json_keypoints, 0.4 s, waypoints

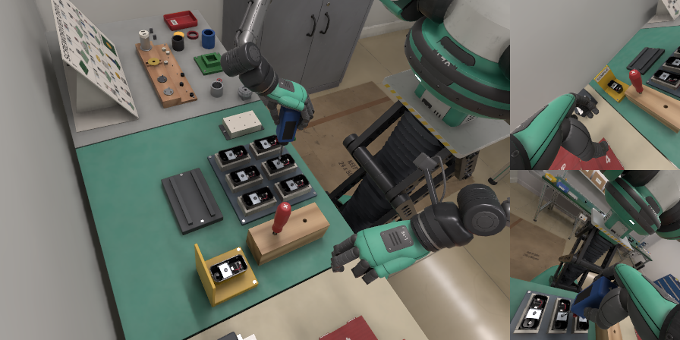R 373 -129 996, -14 6 -99, -93 32 15, 36, tips 15 20 124, 21 70 125, 4 71 125, -12 68 122, -28 67 109. L 443 237 1011, -1 -3 -100, -97 26 0, 54, tips 15 -12 124, 23 -81 125, 6 -81 126, -10 -40 66, -21 -40 60. Base. Camera 775 337 1584, -35 -49 -80, -89 45 11
{"right": {"points": [390.3, -136.3, 1115.0, 399.6, -138.1, 992.1, 347.3, -120.0, 1000.7], "thumb": [14.5, 19.8, 124.2], "index": [20.9, 70.5, 125.2], "middle": [4.3, 71.1, 124.8], "ring": [-12.5, 68.1, 121.7], "little": [-27.6, 67.2, 109.3]}, "left": {"points": [444.6, 240.6, 1131.0, 407.7, 247.1, 1011.2, 478.9, 227.8, 1011.0], "thumb": [15.1, -12.2, 124.3], "index": [23.5, -80.9, 125.1], "middle": [6.1, -81.1, 125.5], "ring": [-9.8, -39.9, 66.1], "little": [-21.0, -39.5, 59.5]}, "base": [0.0, 0.0, 0.000]}

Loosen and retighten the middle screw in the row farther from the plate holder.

{"right": {"points": [390.4, -136.6, 1112.6, 392.2, -135.9, 991.0, 354.4, -123.2, 997.2], "thumb": [19.5, 62.8, 107.2], "index": [20.6, 47.1, 118.2], "middle": [4.9, 58.1, 121.1], "ring": [-11.5, 60.8, 119.7], "little": [-27.5, 67.1, 109.3]}, "left": {"points": [445.0, 240.5, 1131.0, 408.1, 247.0, 1011.2, 479.4, 227.7, 1010.9], "thumb": [15.1, -11.7, 124.3], "index": [23.5, -81.1, 125.1], "little": [-20.7, -39.5, 59.6]}, "base": [-0.1, -0.1, 0.000]}
